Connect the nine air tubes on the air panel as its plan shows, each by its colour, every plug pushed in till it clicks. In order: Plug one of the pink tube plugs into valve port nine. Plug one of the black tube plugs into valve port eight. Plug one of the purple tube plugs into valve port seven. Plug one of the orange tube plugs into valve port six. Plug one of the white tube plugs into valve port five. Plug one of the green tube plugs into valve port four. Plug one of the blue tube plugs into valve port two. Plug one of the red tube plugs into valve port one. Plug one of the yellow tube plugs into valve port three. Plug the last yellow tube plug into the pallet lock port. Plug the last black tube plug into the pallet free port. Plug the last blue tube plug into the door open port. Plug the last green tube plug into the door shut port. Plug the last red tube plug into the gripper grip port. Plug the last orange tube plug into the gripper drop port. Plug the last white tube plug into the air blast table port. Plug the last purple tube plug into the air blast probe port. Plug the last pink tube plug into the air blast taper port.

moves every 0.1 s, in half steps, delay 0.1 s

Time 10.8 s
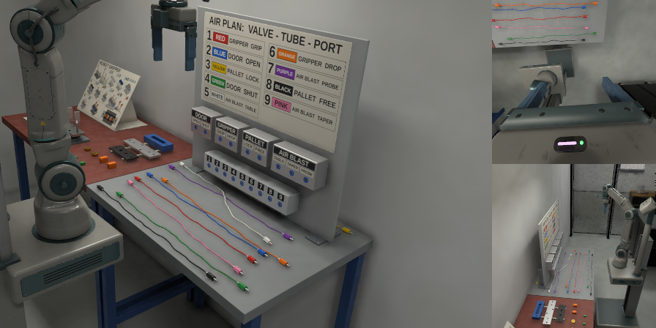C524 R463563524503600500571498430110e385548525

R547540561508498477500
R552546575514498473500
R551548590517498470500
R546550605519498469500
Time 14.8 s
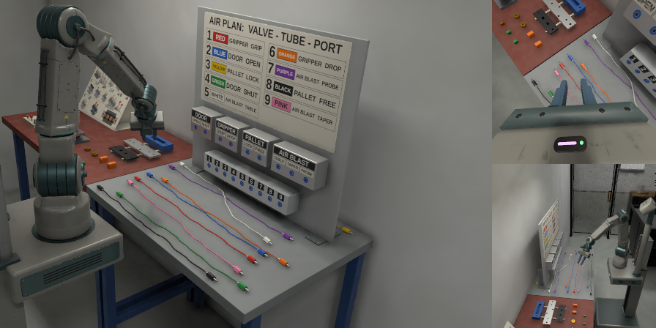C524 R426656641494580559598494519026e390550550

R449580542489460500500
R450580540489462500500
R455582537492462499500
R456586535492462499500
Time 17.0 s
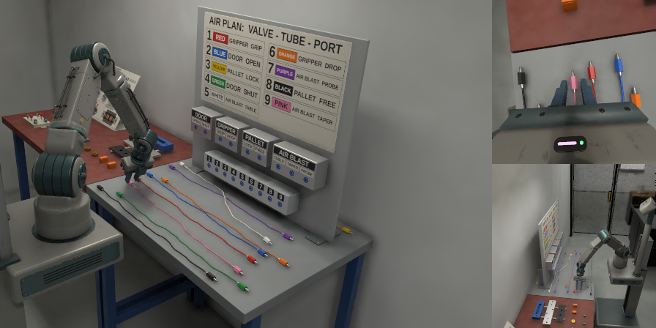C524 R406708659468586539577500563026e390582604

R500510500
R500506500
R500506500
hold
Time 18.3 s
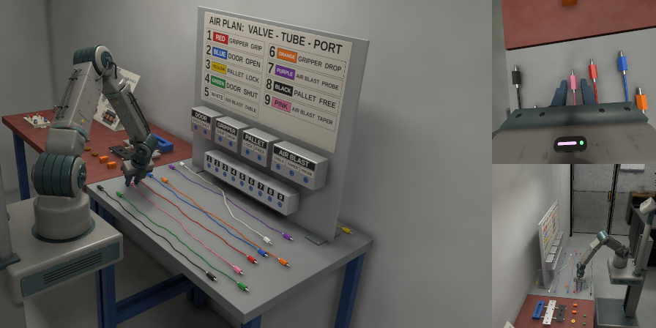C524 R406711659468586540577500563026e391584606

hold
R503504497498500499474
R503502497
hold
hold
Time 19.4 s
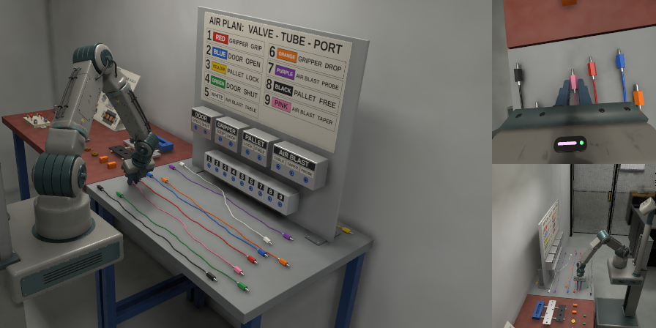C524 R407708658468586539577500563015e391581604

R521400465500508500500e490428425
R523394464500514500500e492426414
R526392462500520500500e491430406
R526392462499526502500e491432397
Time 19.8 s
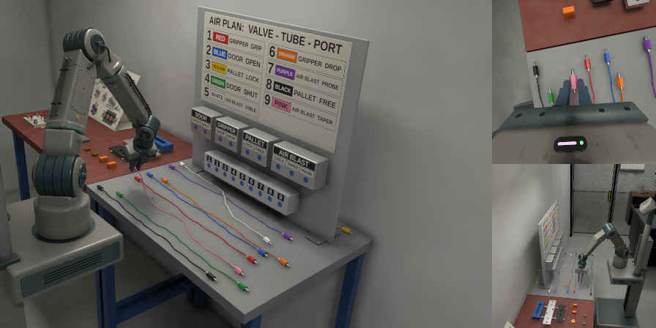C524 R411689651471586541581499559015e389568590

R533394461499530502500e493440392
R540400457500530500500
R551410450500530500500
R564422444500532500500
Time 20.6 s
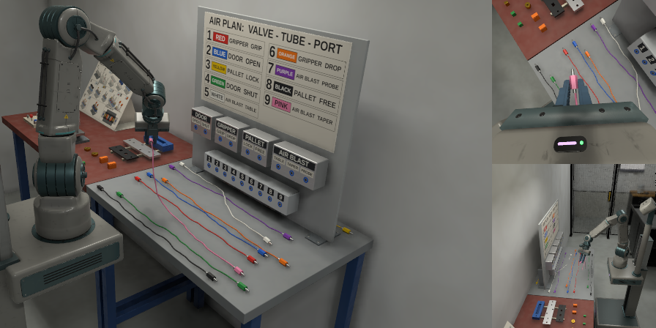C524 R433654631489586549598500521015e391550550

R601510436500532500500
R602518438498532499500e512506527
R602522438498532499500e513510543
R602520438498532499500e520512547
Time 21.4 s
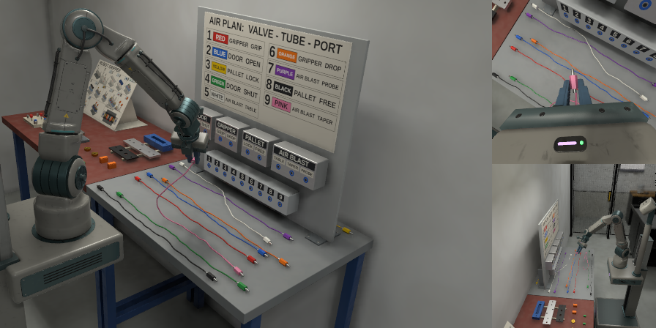C524 R473659604512586549597500477015e400553559

R603520436500532500500
R603520436499532497500e559534544
R604522439498532499500e565540544
R603526443500532500500e570544541
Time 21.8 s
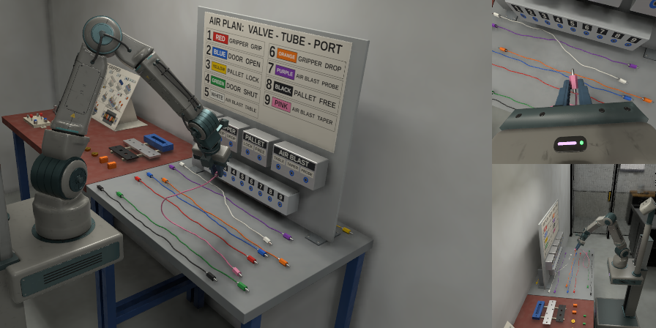C524 R494663591522586545590501456015e411558569

R604534450500532500500e577552540
R604546464501532498500e577558540
R597560489499528497500
R585572513499524497500
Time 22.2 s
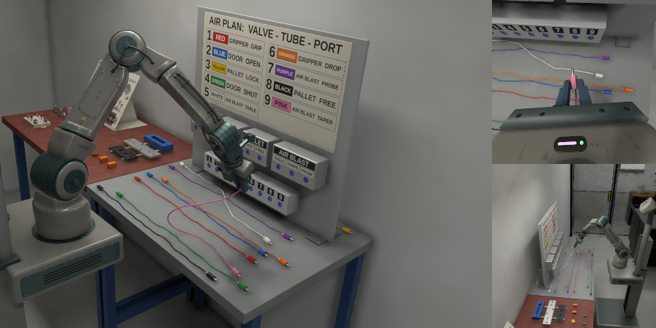C524 R515670580531587539578501437015e427569577

R570578531501518498500
R556574541501514498500
R545556541e533558533
R537538540
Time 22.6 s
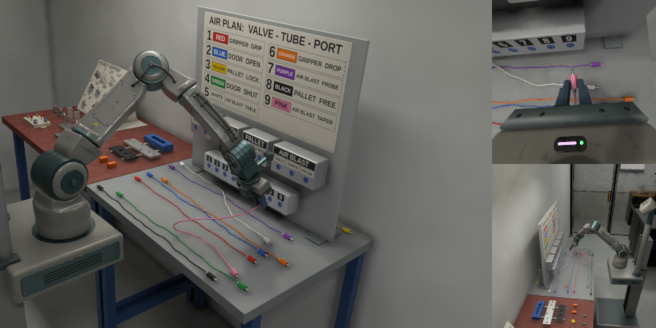C524 R530685584536586535569501427015e439583584

R529520533500502500500
R522508522
R512502513
hold
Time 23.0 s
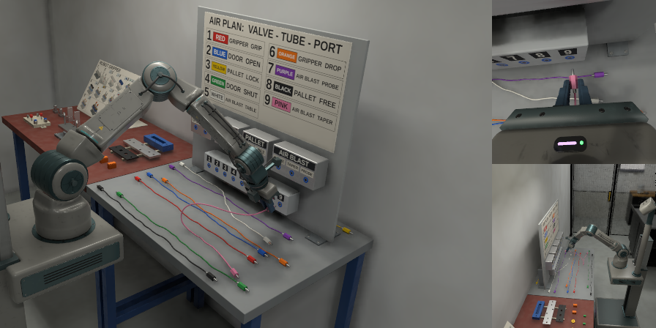C524 R536691591537587534567501426015e443590588

hold
hold
hold
R499500502
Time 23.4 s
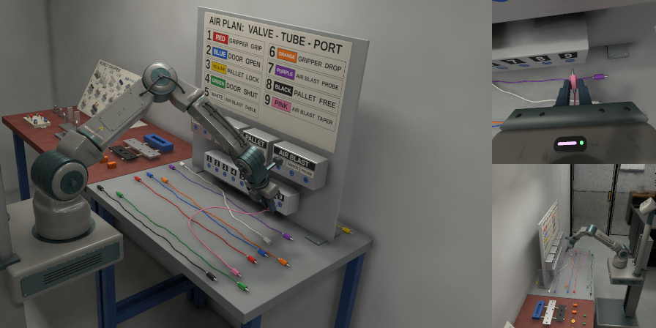C524 R537691592537587534567500426015e443591588

R502500505500498500500
R505502510
R505502510
R505502510498500499500
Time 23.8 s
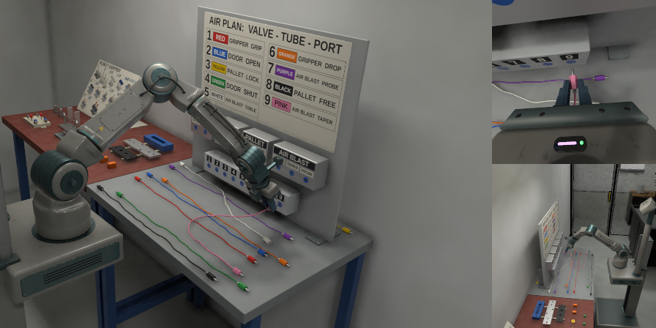C524 R537691593537587534568500427015e444591588

R506500508
R508500507
R508500507
R508500507
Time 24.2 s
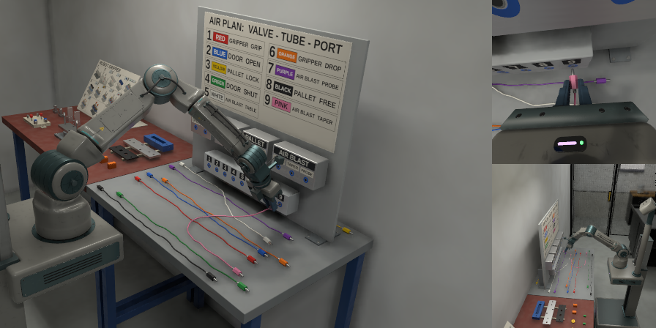C524 R538691595537587534568500427015e444592589

R508500507
R508498507
R508498507
R509498510
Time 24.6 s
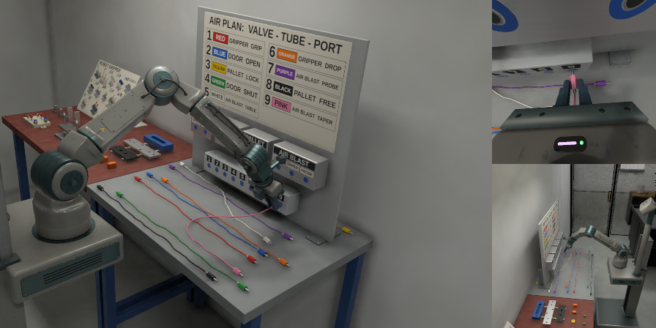C524 R540692596537587533568500426015e444593590

R511498510
R513498511
R512498513
R514498513
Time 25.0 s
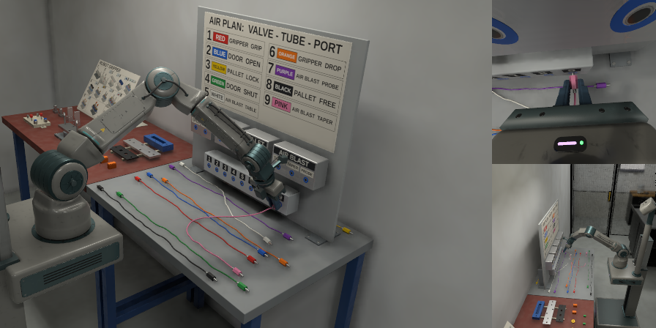C524 R541692597536587533568500427015e445594590

R516498516
R516498514
hold
hold
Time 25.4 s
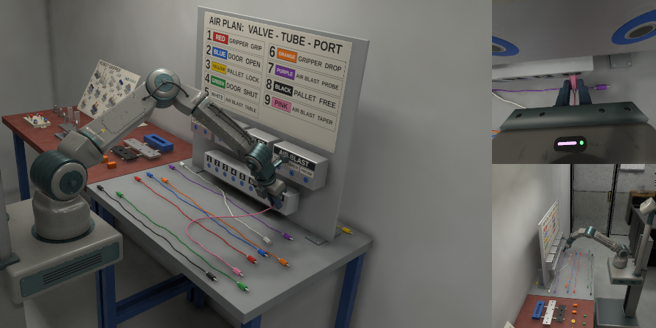C524 R542692598535588533568500427015e446596590

R505498504
R498500499e493494502
R497498497
hold
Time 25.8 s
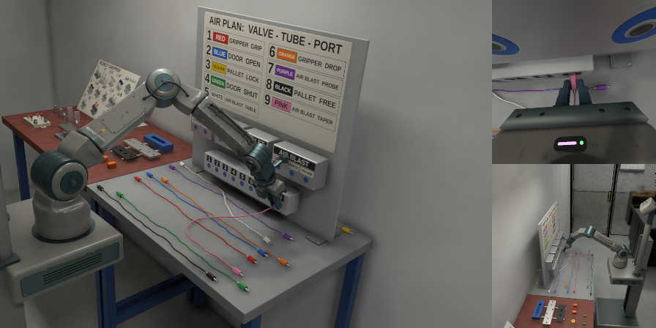C524 R542692598536587533568500427015e445595590

hold
R498498499
hold
hold
hold
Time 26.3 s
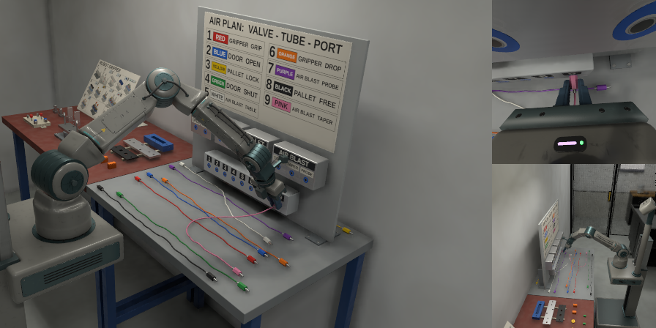C524 R542692598537587534568500426015e445595590

R498498499500500500511
hold
hold
hold
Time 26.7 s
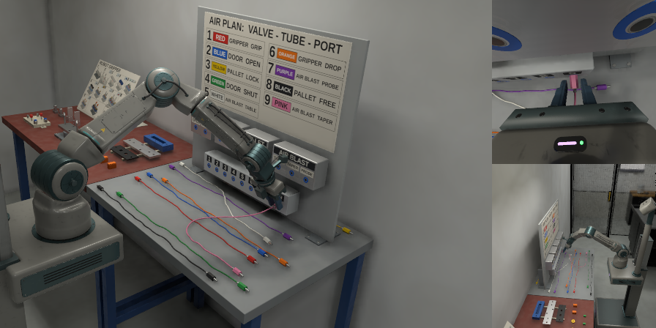C524 R542691597537587533568500426026e445595590

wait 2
R491488490
R479472482
R455456476500498500500
R433450479500494500500
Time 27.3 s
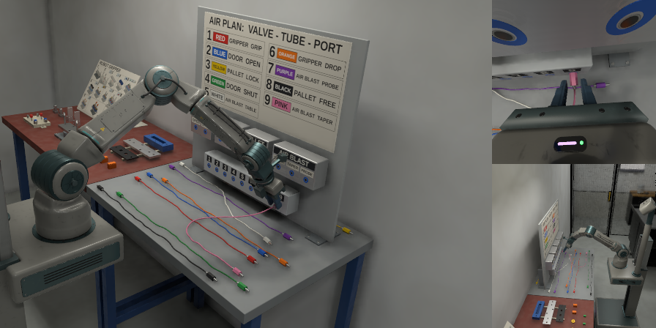C524 R540689596537587534568500426026e443592589

R410460496502488501500e439434485
R395476514502480501500e436442488
R388494531500472500500
R387502539497466501500
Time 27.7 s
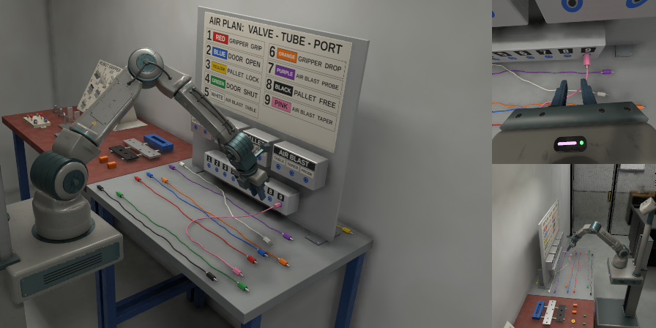C524 R524681595535586537573500432026e432579587

R386506541499464502500
R386506543499462502500e451466487
R386506541500462500500e451470487
R386504541500462500500e453472488
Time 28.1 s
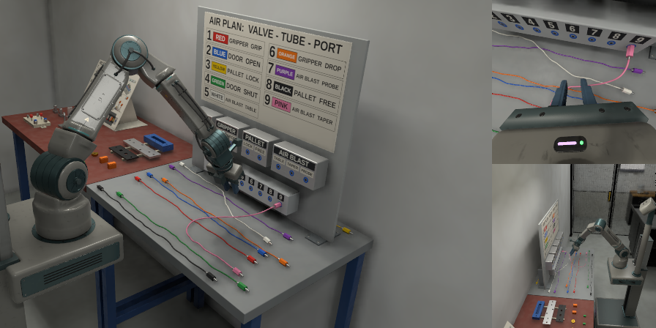C524 R501681603525586544587499451026e421571583

R387504539499462502500e457474485
R387504539499462502500e458476486
R387506539499464502500e459478484
R387506539502464501500e461480484
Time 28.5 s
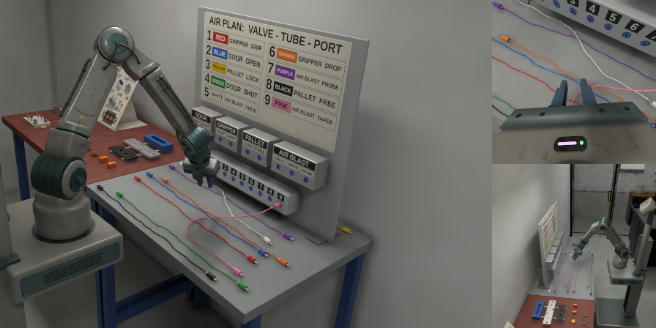C524 R478682611513587548597499476026e412565581

R387504539500462500500e462482487
R387504539500462500500e462484489
R387504539499462502500e463488489
R388504537499464502500e465490490
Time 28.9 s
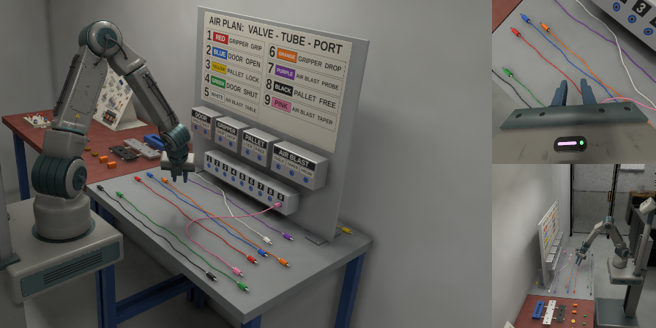C524 R455683619500587550600499501026e404561578

R388504535499464502500e467492493
R386504536500464500500e465494496
R388506537500462500500
R388506535500462500500
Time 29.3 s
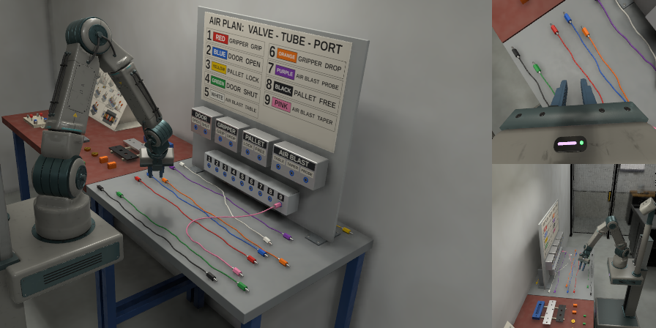C524 R433684627487587548596500526026e396559576

R391512534499462502500
R391516534499464502500
R392524536500466500500
R393530535502468501500e462522536
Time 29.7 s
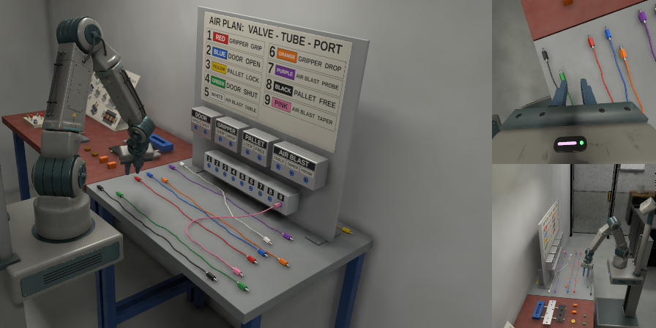C524 R410686635475587543586500550026e391560578

R400538531502474501500
R409544530500480500500
R428542526500488500500
R442538520
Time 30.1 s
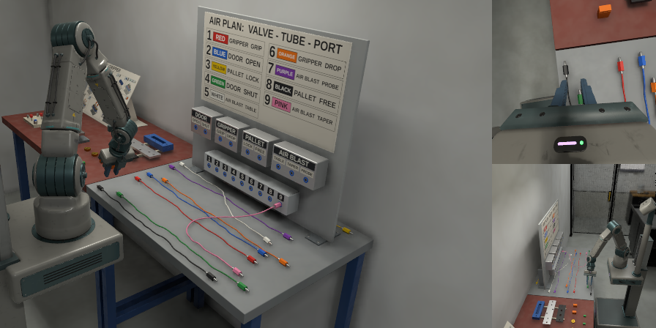C524 R390694642468587538575500566026e383565586

R459530513
R473522510
R488512504
hold
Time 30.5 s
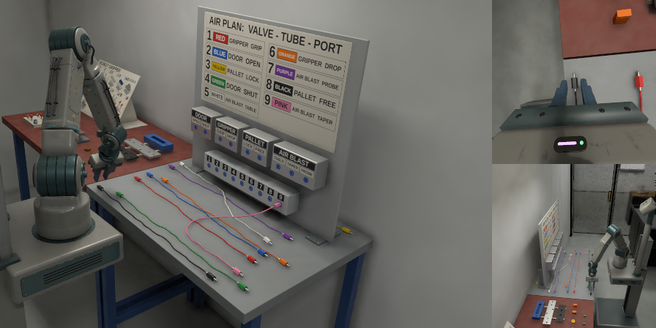C524 R380701645467587537574500567026e379569591

hold
hold
R500498500
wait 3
R502510501
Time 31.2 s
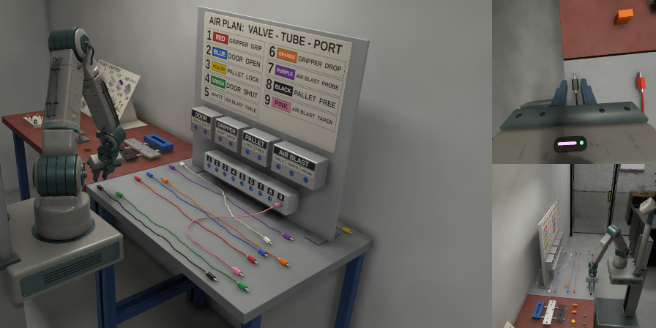C524 R380701645466587537574500567026e379570592

R504522501
R504534501
R502538501500502500500
R503532499
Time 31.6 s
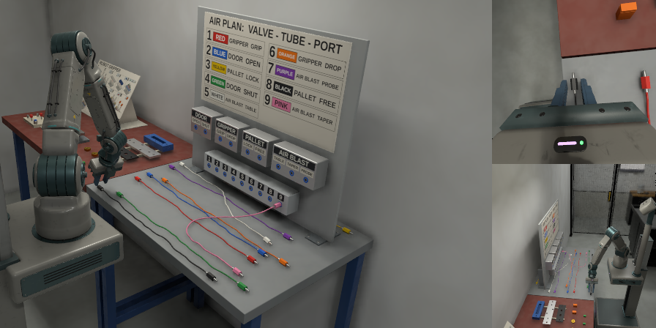C524 R380706645466587537574500567026e379573595

R500524500
R500514500
R500510500
R500506500
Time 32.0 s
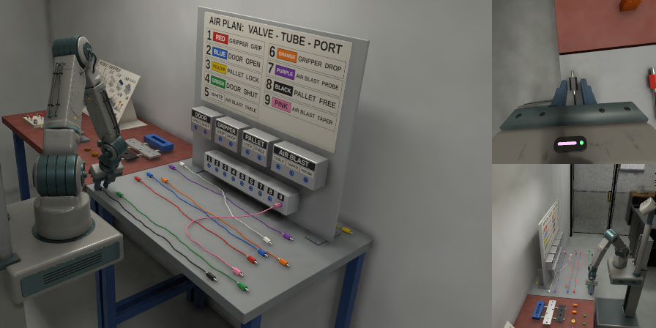C524 R380710645467587537575500567026e378577599

R500506500
R500504500
hold
hold
R500504500500500500475
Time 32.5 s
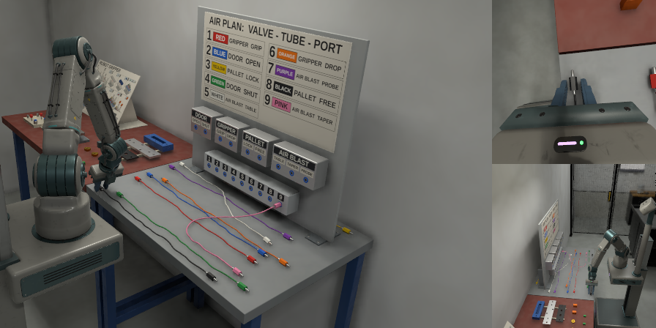C524 R380711645467587538575500567026e378577600

R500502500
hold
hold
hold
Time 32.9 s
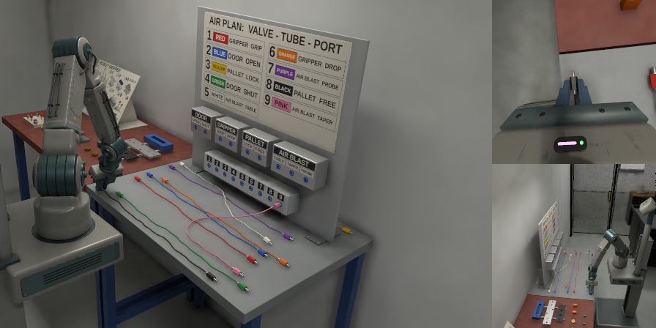C524 R380711645467586538575500567015e378577600

hold
R506484496
R510464491
R519434481
R524414474499504502500
R531398473499508502500
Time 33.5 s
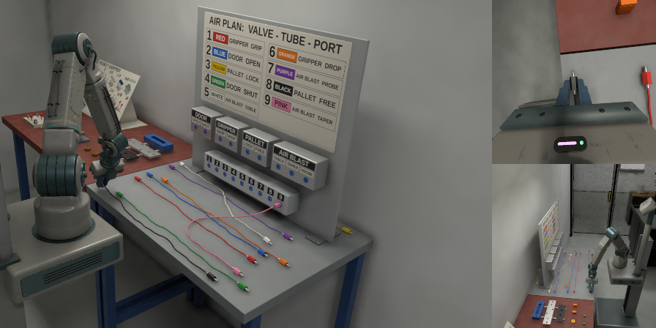C524 R382704643467587538575500567015e380572594

R533394471498514499500e515428389
R533390471498522499500e513432377
R536392470500528500500e516440370
R547396470500530500500
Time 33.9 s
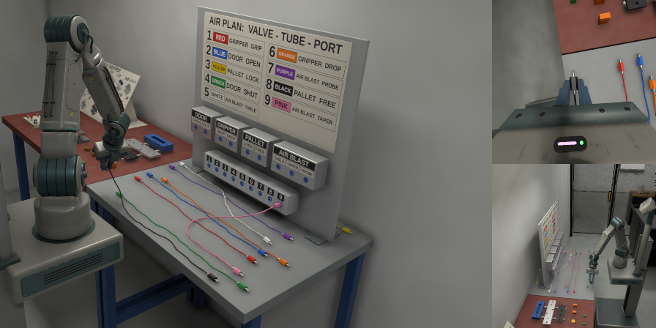C524 R388683638470587540581500559015e384557572

R556402467500530500500
R571416461500532500500
R585430458500534500500
R598452456497534501500
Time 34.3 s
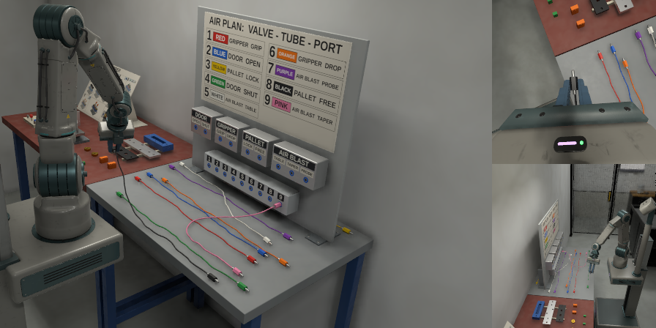C524 R399663631480586546591500541015e389549546

R606470457498532499500
R612490459498532499500
R614504457500532500500
R614514459500532500500
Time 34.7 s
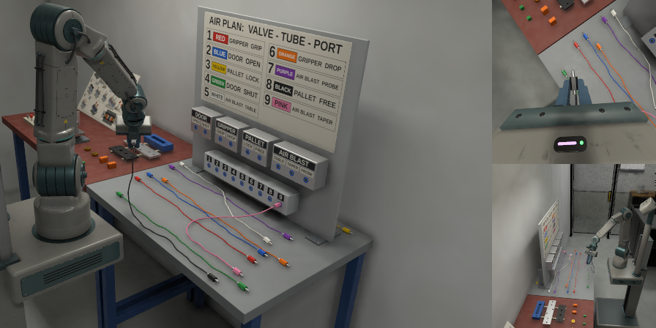C524 R420655622490587549598500519015e393548533

R614518459500534500500
R614518459498534499500
R616518458498534499500
R616520458499532497500
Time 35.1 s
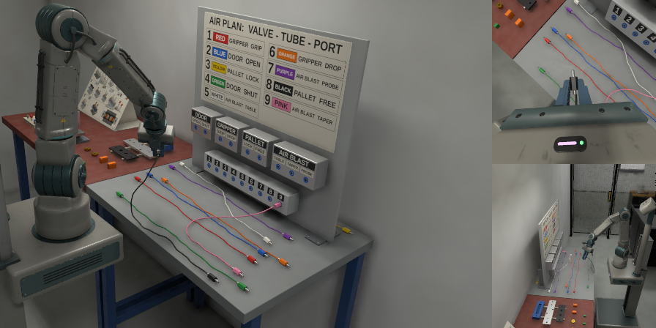C524 R443658613501587550600501496015e394548539

R616520458501532498500e518514576
R614518459501532498500e525520581
R614516459500534500500
R614518457500534500500
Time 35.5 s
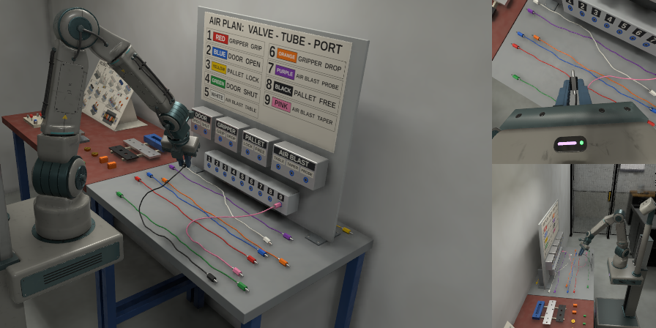C524 R467662604513587548597500474015e398551554

R615518455500534500500
R614520457499532497500
R615522462499532497500e562544564
R614532472501532498500e568554566
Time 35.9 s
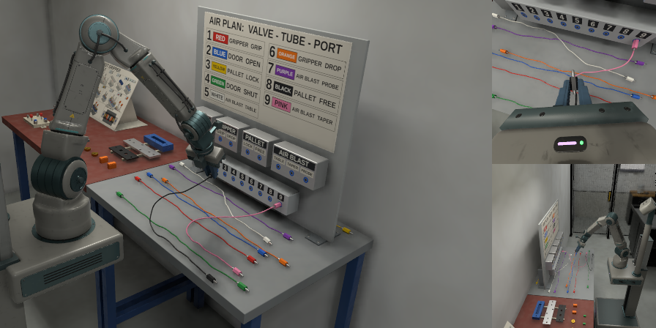C524 R490666595523587544588501452015e409557567

R612542482500534500500
R602556500500530500500
R591568519499526497500
R573574534499520497500
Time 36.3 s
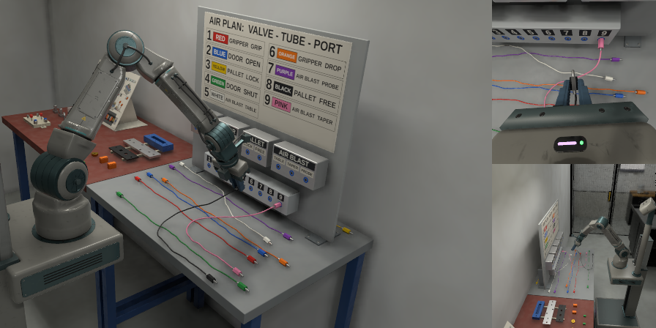C524 R512675591532587538575501434015e424569580

R557572543501514498500
R544556543
R539540541e527548531
R531520532
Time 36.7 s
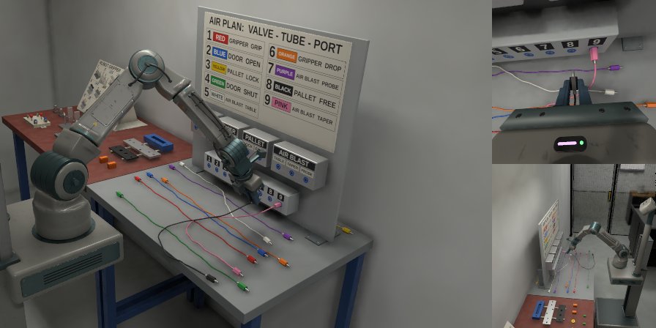C524 R525689598536587534568500427015e434583588

R521508524
R511500512500502500500
R504498506
hold
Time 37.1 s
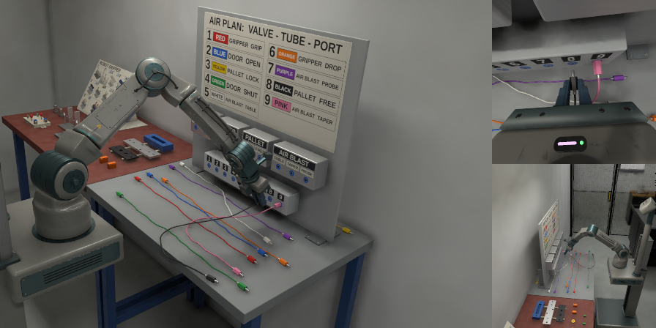C524 R530692602536587534568500427015e437588592

hold
R498500499
hold
hold
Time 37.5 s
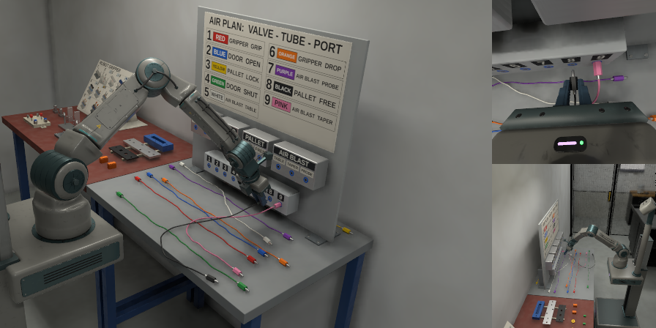C524 R530692603537587534568500426015e437588592

hold
R504500501
R508498503
R509498505500498500500
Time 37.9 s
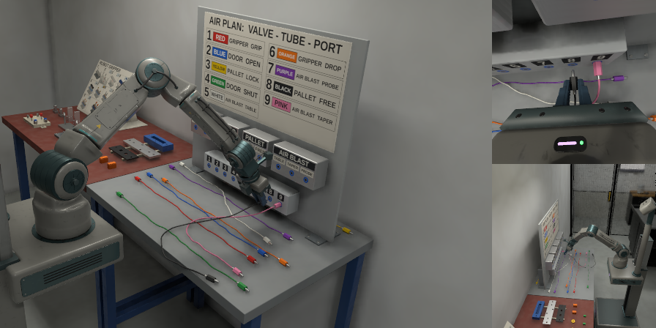C524 R530692603537587534568500426015e437588592

R510500508
R509500510
R510500508
R508500507
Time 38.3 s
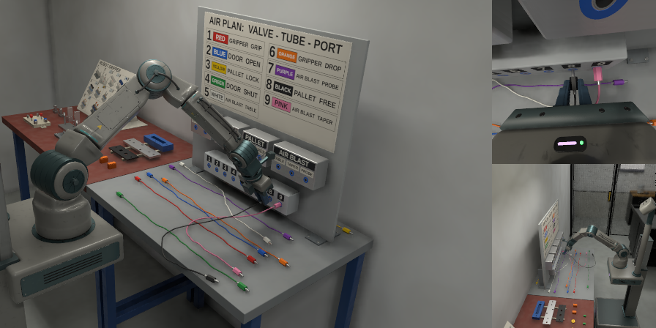C524 R532692605536587534568500427015e438589592

R508500507
R512500508
R511500510
R513500511
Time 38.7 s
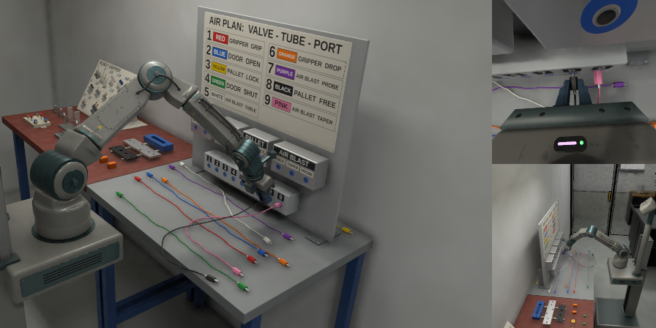C524 R533691606536587534568500427015e439590592

R513500511
R516500514
R518500515501502496500
R517500512
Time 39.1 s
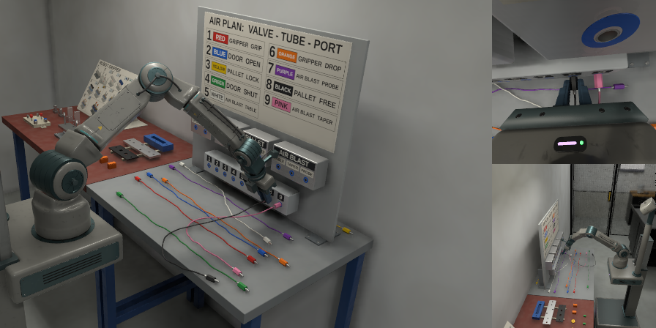C524 R534691607535587534568501427015e439592593

R513500511
hold
hold
R505500504
